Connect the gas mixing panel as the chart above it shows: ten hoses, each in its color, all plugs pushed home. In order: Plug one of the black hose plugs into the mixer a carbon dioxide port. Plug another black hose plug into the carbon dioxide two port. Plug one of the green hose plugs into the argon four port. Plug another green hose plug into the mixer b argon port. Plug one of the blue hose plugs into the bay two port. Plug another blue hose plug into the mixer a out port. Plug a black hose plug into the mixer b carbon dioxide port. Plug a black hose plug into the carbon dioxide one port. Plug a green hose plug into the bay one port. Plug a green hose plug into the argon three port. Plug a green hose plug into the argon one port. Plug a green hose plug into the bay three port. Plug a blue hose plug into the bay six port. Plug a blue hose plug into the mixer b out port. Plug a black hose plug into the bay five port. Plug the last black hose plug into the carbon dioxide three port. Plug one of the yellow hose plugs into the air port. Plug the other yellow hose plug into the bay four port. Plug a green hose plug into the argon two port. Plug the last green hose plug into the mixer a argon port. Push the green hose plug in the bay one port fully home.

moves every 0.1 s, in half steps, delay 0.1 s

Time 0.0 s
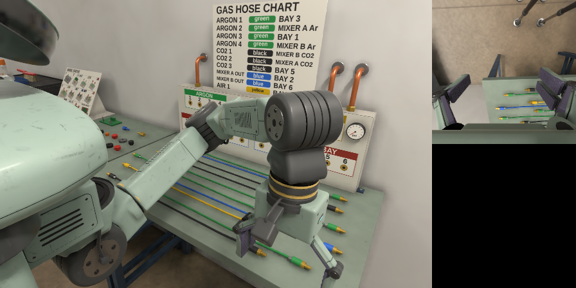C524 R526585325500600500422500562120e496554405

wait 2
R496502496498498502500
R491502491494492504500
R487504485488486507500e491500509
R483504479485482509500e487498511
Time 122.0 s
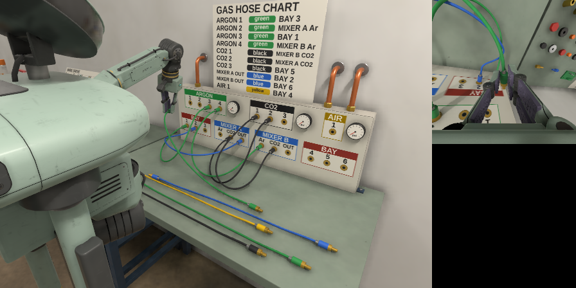C524 R452575520487595528410477536015e407550437

R543498551502530504500
R522506535504516502500
R511504519
R503502508502502500500
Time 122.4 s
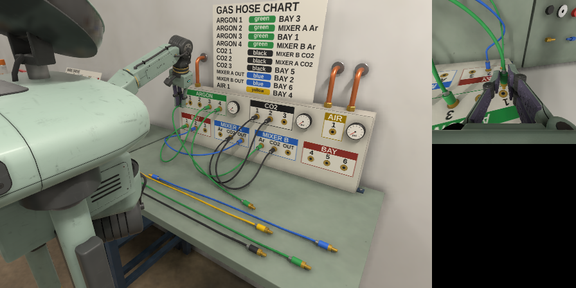C524 R461573530491595531421475556015e419551443

hold
hold
hold
hold
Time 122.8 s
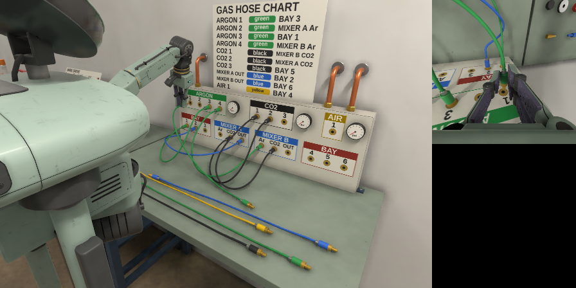C524 R462574531492594532422474557015e419551443

hold
hold
hold
R504500502
R506500506498502500500
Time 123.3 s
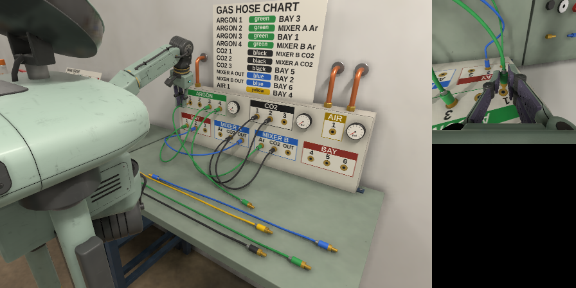C524 R462574531492594532422474557015e419551443

R509500509
R509500509
R509498509502500500500
R509498509
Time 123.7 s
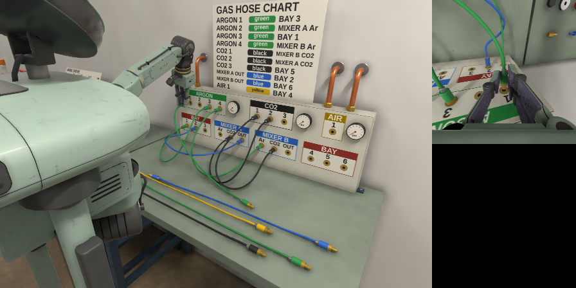C524 R463574533492595531422475558015e422551444

R507500510
R507500510502502498500
R509500511
R511500513
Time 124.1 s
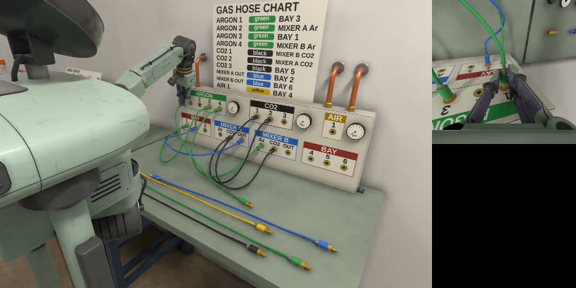C524 R465574534492595532423474558015e425552445

R511500513504500500500
R511502513
R513502517506502498500
hold
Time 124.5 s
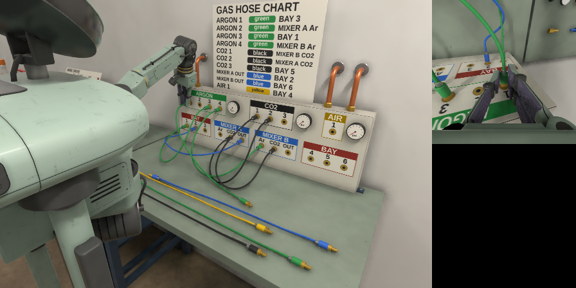C524 R465574535492594532423474558015e427552446

hold
hold
hold
hold
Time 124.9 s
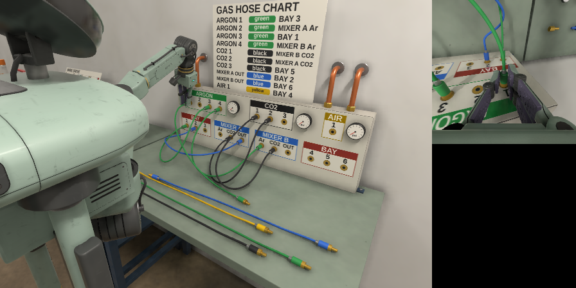C524 R466574536493594533423474558015e427552446

hold
R504500506502500498500
R502500502500500500511
R502500500
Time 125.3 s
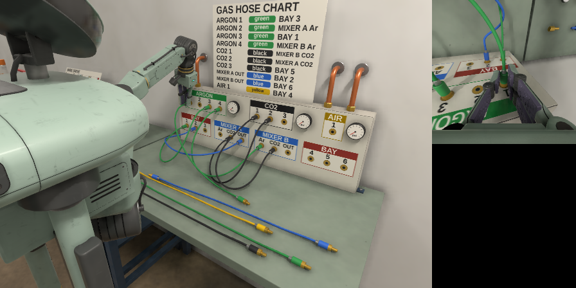C524 R466574536493594532423474558015e427552446

hold
hold
hold
R500500500
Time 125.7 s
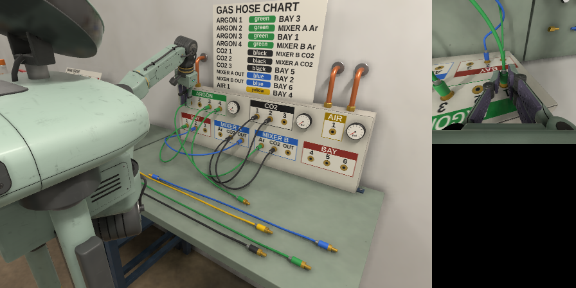C524 R466574536493594532423474558017e427552446

hold
hold
R500496498
R501476480498504498500
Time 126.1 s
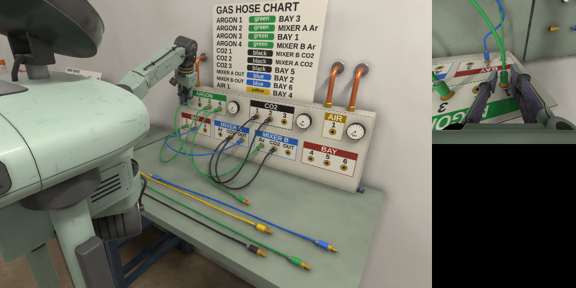C524 R466574536493594533423474558026e427552446

R505456454498508498500e475474480
R521462422500522496500e442476472
R537484399498536494500e422490469
R549512391496546494500e420510475
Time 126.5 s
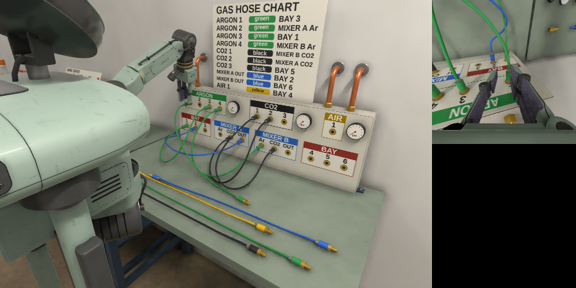C524 R468568528496594533427475563026e421548442

R553526392493550492504e435522486
R557532392491550493500e447532491
R557534392491552493500e460536499
R559536390492552495500e468538502
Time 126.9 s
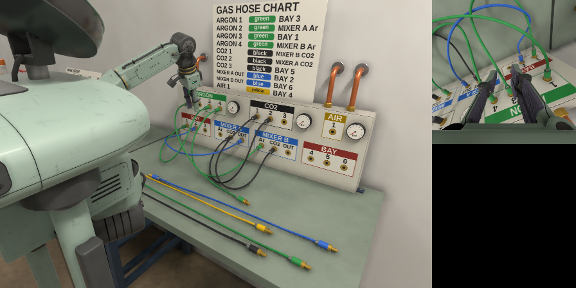C524 R478571506511595529451480584030e407552438

R557536394492552495500e478536505
R559538392490552495500e489540511
R559538390490552495500e497542516
R559536390490552495500e507540520
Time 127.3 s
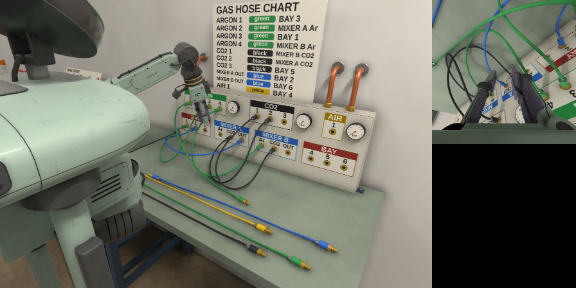C524 R490578484523595519483485597030e402559439

R559536390490552497500e515534521
R557536392490552499500e526534524
R557536392490552499500e534534528
R555534392490550499500e542532529
